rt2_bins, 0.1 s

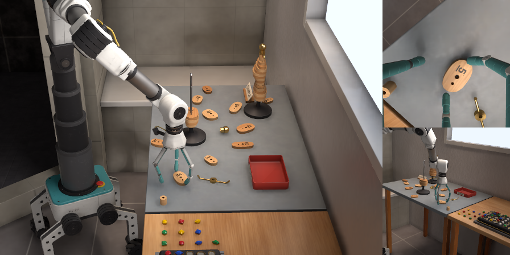R 238 -650 24, 0 1 -100, 100 3 0, 86, tips 0 -50 199, 42 25 199, -42 24 199. Base. Camera -366 -2156 1285, 34 77 -54, 91 -41 0

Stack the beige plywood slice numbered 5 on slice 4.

0 128 128 128 128 128 128 113 128 128 128 128 128 128 128 128 128 128 128 128
